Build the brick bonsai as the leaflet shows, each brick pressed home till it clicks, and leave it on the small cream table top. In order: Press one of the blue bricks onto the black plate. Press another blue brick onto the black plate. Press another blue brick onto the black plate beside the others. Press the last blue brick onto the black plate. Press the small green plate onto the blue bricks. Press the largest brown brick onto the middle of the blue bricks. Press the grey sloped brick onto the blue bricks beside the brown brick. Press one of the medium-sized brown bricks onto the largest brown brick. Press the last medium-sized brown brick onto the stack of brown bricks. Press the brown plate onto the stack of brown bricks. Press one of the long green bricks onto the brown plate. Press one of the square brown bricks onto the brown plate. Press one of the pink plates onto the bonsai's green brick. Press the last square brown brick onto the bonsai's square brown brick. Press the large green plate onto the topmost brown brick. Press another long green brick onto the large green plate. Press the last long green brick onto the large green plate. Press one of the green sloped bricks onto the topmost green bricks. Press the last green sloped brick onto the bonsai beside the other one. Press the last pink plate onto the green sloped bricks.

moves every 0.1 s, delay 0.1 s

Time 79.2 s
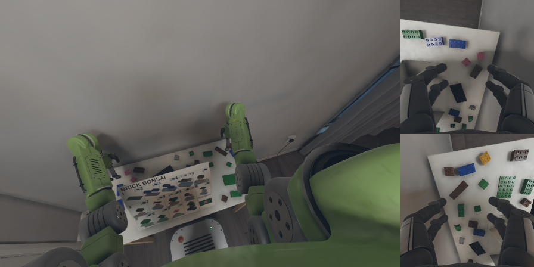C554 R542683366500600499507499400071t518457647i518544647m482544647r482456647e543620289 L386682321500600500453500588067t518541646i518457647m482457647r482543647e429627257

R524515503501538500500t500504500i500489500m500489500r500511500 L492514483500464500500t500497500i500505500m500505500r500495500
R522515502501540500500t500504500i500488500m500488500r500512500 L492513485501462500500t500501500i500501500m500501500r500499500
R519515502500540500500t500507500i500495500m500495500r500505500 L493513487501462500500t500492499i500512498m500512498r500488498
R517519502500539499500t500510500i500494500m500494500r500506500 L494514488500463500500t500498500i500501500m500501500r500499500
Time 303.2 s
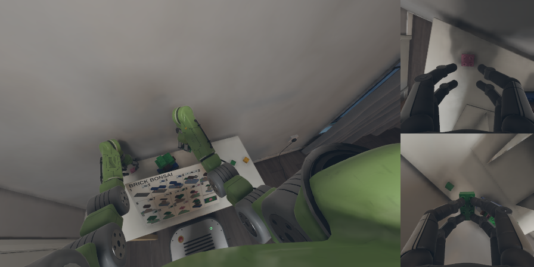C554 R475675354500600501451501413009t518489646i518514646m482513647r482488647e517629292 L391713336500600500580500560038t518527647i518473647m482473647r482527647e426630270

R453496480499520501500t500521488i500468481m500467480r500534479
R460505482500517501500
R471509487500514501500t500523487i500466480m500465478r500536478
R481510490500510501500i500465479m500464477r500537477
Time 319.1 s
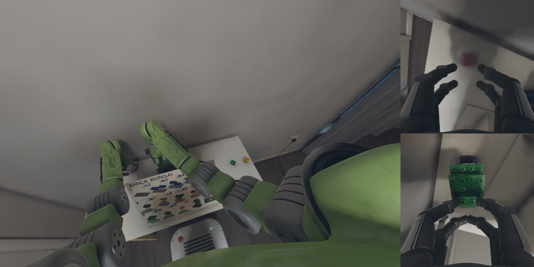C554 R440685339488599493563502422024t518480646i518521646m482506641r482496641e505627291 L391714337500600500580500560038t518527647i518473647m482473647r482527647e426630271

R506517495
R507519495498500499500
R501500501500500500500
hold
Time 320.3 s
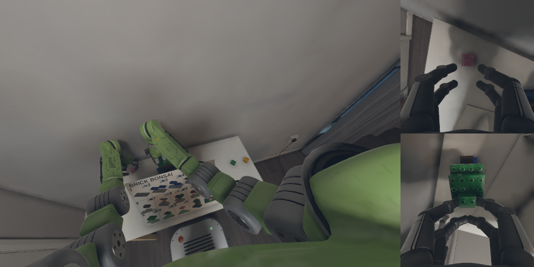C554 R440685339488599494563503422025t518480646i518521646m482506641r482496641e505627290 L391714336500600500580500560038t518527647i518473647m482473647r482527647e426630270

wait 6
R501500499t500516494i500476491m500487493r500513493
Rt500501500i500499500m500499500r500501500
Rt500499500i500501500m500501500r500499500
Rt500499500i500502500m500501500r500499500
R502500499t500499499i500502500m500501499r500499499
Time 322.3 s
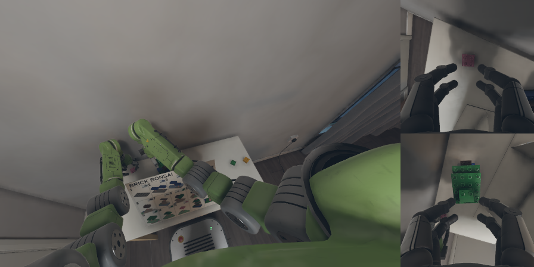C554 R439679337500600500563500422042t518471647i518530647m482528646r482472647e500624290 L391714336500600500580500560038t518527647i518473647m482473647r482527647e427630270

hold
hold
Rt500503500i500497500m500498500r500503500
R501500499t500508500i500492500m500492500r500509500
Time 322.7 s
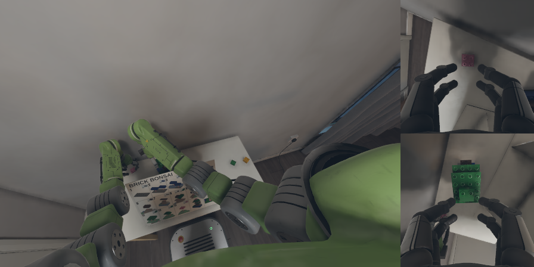C554 R439679337500600500563500422042t518471647i518529647m482528646r482471647e500624290 L391714336500600500580500560038t518527647i518473647m482473647r482527647e426630270

Rt500512500i500488500m500489500r500512500
R501500499t500512500i500488500m500489500r500513500
R501500499500499500500t500511500i500488500m500488500r500512500
Rt500505500i500495500m500495500r500506500
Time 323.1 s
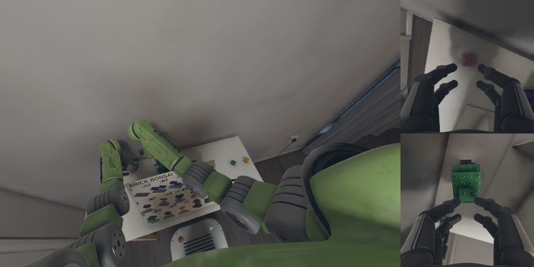C554 R439680337500600500563500422018t518484647i518518647m482518646r482483647e500624290 L391714336500600500580500560038t518527647i518473647m482473647r482527647e426630270

Rt500504500i500495500m500495500r500504500
Rt500503499i500496499m500497499r500505498
Rt500509496i500487495m500488495r500513494
R501500499t500501499i500498499m500499499r500502499
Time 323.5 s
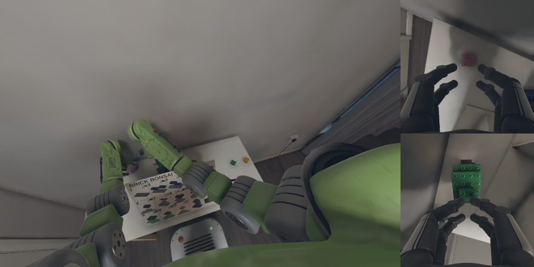C554 R438680337500600500564500423006t518490646i518511646m482512646r482490646e500624290 L391714336500600500580500560038t518527647i518473647m482473647r482527647e426630270

Rt500504498i500493497m500493497r500507497
Rt500496502i500504502m500503502r500495502
Rt500501500i500498500m500498500r500502500
Rt500505498i500492497m500492497r500508497
Rt500498501i500503501m500502501r500497501
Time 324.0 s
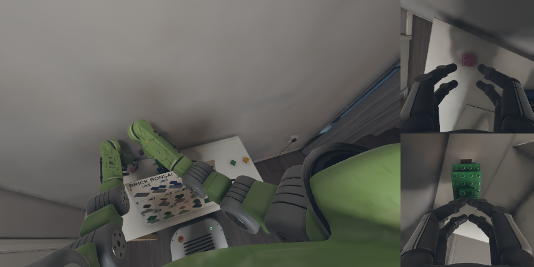C554 R438680337500600500564500423000t518492645i518507645m482509645r482493645e500624290 L391714336500600500580500560038t518527647i518473647m482473647r482527647e426630270

Rm500503502r500495502
R502500499500501500500
R502502500
R502503500
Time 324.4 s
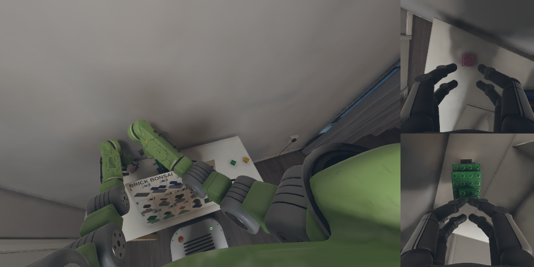C554 R438680337500600500563500422005t518489646i518510646m482510647r482490646e500624290 L391714336500600500580500560038t518527647i518473647m482473647r482527647e426630270

R502504499
R503505498
R504505497
R505507497
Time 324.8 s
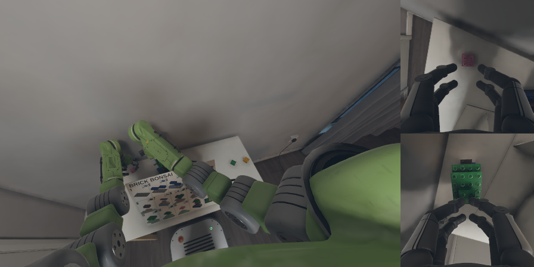C554 R439681337500600501563501422005t518490646i518510646m482511647r482490647e500624289 L391714336500600500580500560038t518527647i518473647m482473647r482527647e426630270

R505509497
R505512497t500500501i500501501
R506513497
R507515496
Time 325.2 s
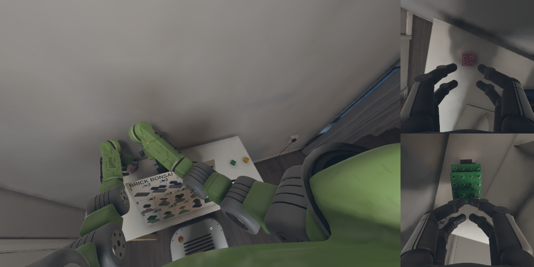C554 R438682338499600502563502422004t518490646i518510646m482511647r482490647e500625290 L391714337500600500580500560038t518527647i518473647m482473647r482527647e426630271

R507517495i500501502
R508519495i500502502
R508522495t500499502
R509524495i500502503
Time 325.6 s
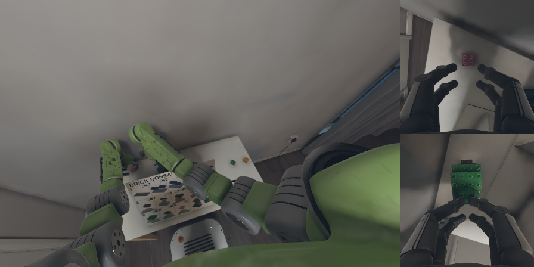C554 R438682338499600503563503423004t518490646i518509645m482511647r482490647e500625290 L391714337500600500580500560038t518527647i518473647m482473647r482527647e426630272

R501500501500500500500i500503503
hold
hold
Rt500501500i500501501
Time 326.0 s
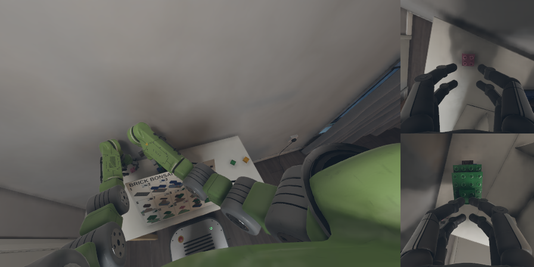C554 R438681338500600505563504423006t518489648i518510647m482511647r482490647e500625289 L391714337500600500580500560038t518527647i518473647m482473647r482527647e426630271

Rt500501499
Ri500501500
Rt500500499
Ri500503501
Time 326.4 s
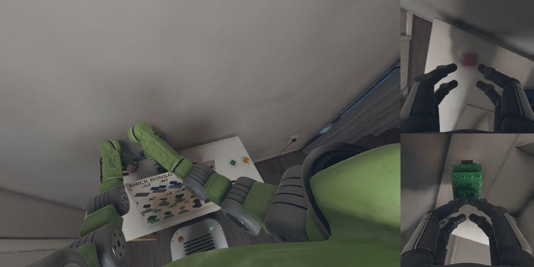C554 R438682338499600504563504423003t518490647i518509646m482511647r482490647e500625289 L391713337500600500580500560038t518527647i518473647m482473647r482527647e426630271

Ri500504501
hold
Ri500504501
hold
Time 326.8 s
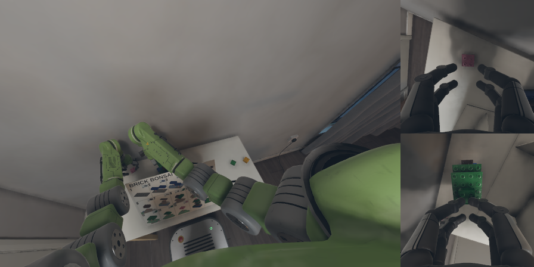C554 R438682338499600504563504423004t518490646i518510646m482511647r482490647e501625288 L391714336500600500580500560038t518527647i518473647m482473647r482527647e426630270

Ri500504502
R502500499t500496500i500508502m500503500r500496500
R502498499t500489500i500515502m500509500r500491500
R502495499t500485500i500523501m500514500r500486500
R502490499t500483500i500528499m500518500r500483500
R502485499500501500500t500483500i500523498m500519500r500481500
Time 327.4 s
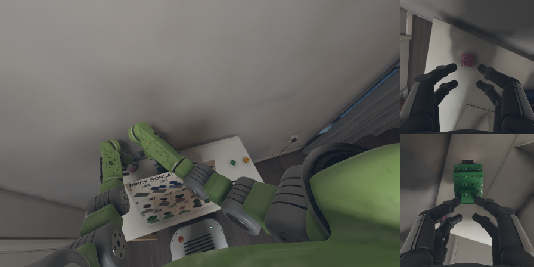C554 R439680337499600504563503423038t518475647i518529647m482523647r482477647e501625288 L391714336500600500580500560038t518527647i518473647m482473647r482527647e426630270

R507481500499504500500i500509499
R514481501499509501500i500501500
R526485504500520501500t500498500i500496501
R538490505499529500500
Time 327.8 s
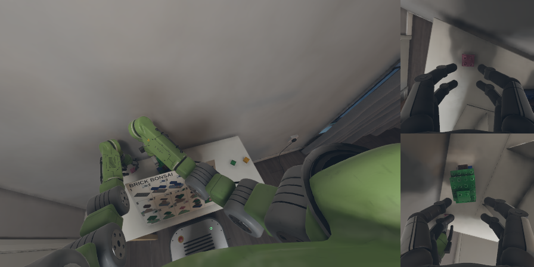C554 R444673338499600503551504414059t518463647i518538646m482536647r482464647e504625288 L391714336500600500580500560038t518527647i518473647m482473647r482527647e427630270

R546496506499533500500i500498500
R550500508499535500500
R553503508499535500500
R554505508499535500500
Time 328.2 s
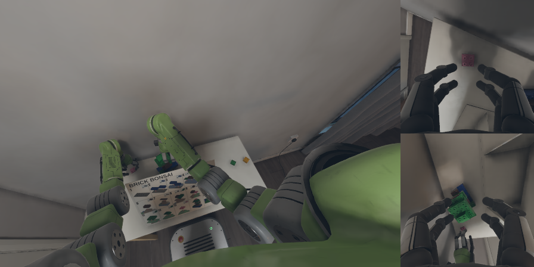C554 R464672342499600502503503400057t518463647i518536646m482536647r482464647e516631285 L391714336500600500580500560038t518527647i518473647m482473647r482527647e426630270

R555507508499535500500
R555508508499534500500
R555509508499533499500
R555510508498533499500
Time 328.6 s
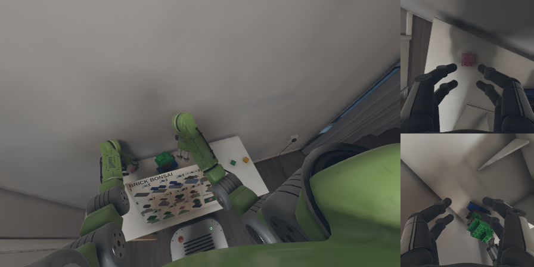C554 R487675345499600502454501411057t518463647i518536646m482536647r482464647e527636282 L391714336500600500580500560038t518527647i518473647m482473647r482527647e426630270

R555511509499533500500
R555512509499534499500
R555513508499534499500
R554514508499533499500
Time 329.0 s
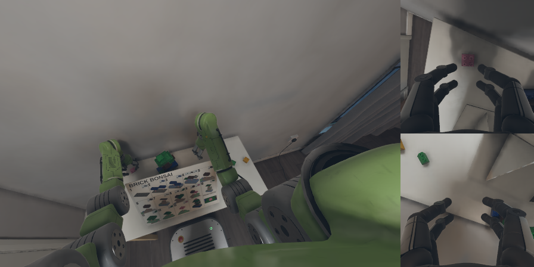C554 R510680349499600500417499444057t518463647i518536646m482536647r482464647e535639279 L391714336500600500580500560038t518527647i518473647m482473647r482527647e426630270

R553515507500533499500
R553516507500533499500
R551518507500533499500
R550520507500533499500
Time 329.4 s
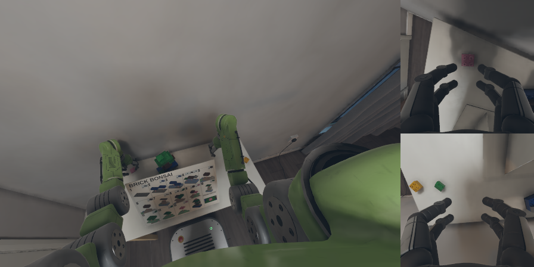C554 R533688353499600499401499490057t518463647i518536646m482536647r482464647e541642278 L391713336500600500580500560038t518527647i518473647m482473647r482527647e426630270

R548524507500533499500
R545527507500533499500
R538530505500530499500
R529531504501525499500
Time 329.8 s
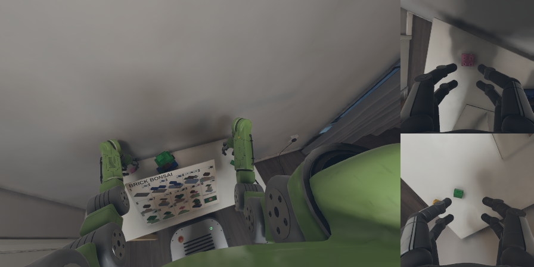C554 R551699356499600499407500537057t518463647i518536646m482536647r482464647e545644280 L391713336500600500580500560038t518527647i518473647m482473647r482527647e426630270

R519529502501515499500
R510524500501507499500
R504517499
R502512499
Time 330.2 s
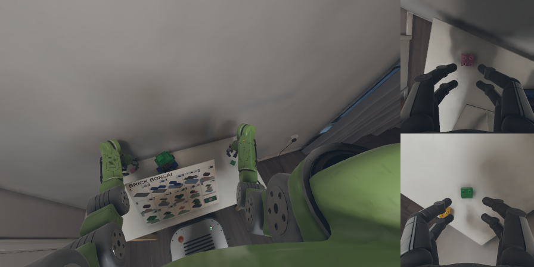C554 R557710356500600499414500550057t518463647i518536646m482536647r482464647e546644280 L391713336500600500580500560038t518527647i518473647m482473647r482527647e426630270

R501508500
R500504500
R499501499
hold
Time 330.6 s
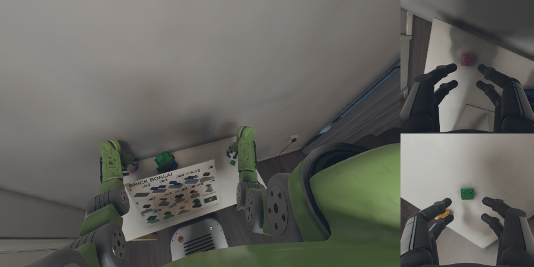C554 R557712357500600500414500550057t518463647i518536646m482536647r482464647e546644280 L391714336500600500580500560038t518527647i518473647m482473647r482527647e426630270

hold
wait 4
R499500499
hold
hold
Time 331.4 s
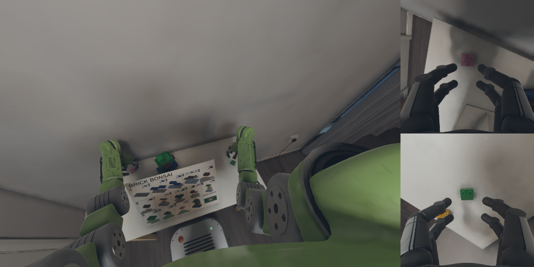C554 R557713356500600500413500550057t518463647i518536646m482536647r482464647e546644280 L391714336500600500580500560038t518527647i518473647m482473647r482527647e426630270

R500500499t500501500m500499500r500501500
R500505499t500505500i500495500m500495500r500505500
R500511499
R500515499t500505500i500495500m500495500r500505500
R500517499t500501500i500499500m500499500r500501500
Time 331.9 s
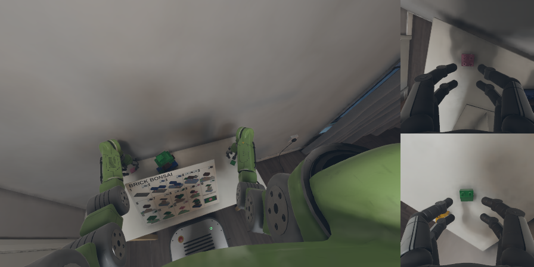C554 R557716356500600499413500550049t518468647i518533647m482532647r482468647e546644281 L391713336500600500580500560038t518527647i518473647m482473647r482527647e426630270

R500516499t500508499i500489498m500488498r500512498
R500513499t500502500i500498500m500498500r500502500
R500507498t500507499i500490498m500490498r500510498
Rt500498501i500502501m500503501r500497501
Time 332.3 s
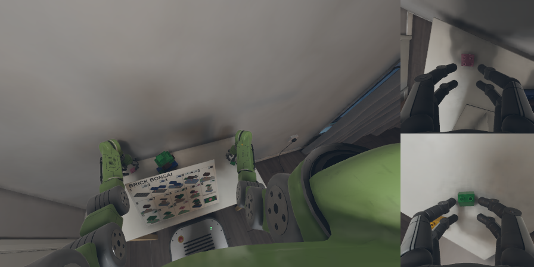C554 R557722356500600499413500550038t518473646i518527646m482526646r482474646e547644281 L391714336500600500580500560038t518527647i518473647m482473647r482527647e426630270

hold
Rt500497500m500505501
Rt500504500i500498500m500497500r500503500
R500500500t500510500i500491500m500490500r500510500
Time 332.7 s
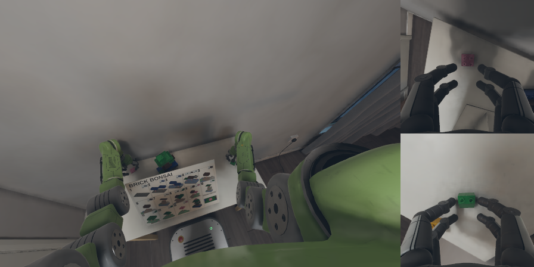C554 R557723356500600500413500550041t518471647i518528647m482528647r482472647e547644281 L391713336500600500580500560038t518527647i518473647m482473647r482527647e426630270

R500501500t500512500i500488500m500488500r500512500
Rt500511500i500488500m500488500r500512500
Rt500506498i500493498m500493498r500506498
Rt500517492i500476489m500480490r500519490
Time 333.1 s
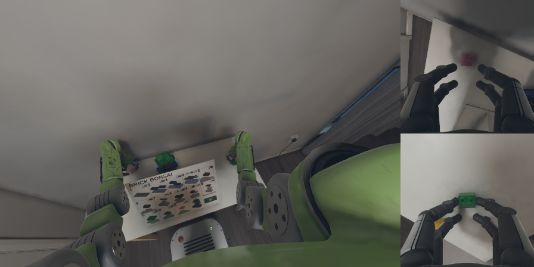C554 R557723357500600500413500550027t518479648i518522648m482516647r482484647e547644282 L391714336500600500580500560038t518527647i518473647m482473647r482527647e426630271

Rt500527485i500462478m500469480r500531480
Rt500530484i500459476m500470480r500530480
R501499499t500532484i500457475m500475484r500526484
Rr500525485
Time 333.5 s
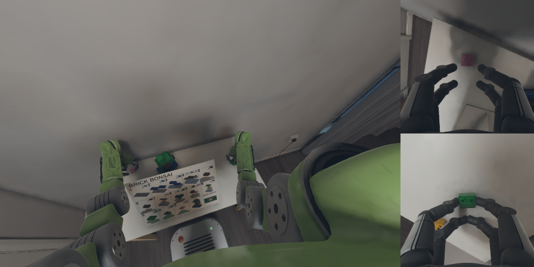C554 R557723356500600500413500550025t518481646i518521646m482505640r482495640e547644281 L391714336500600500580500560038t518527647i518473647m482473647r482527647e426630270

hold
hold
R499491499
R498481499
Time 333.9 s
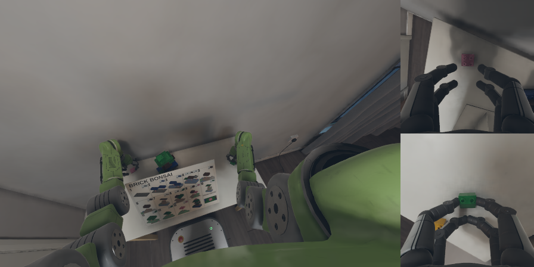C554 R557722356500600500413500550025t518481646i518521646m482505641r482495641e546644281 L391713336500600500580500560038t518527647i518473647m482473647r482527647e426630270

R493468499500501500500
R485458498499502500500
R472453497499503500500
R460454496500504501500
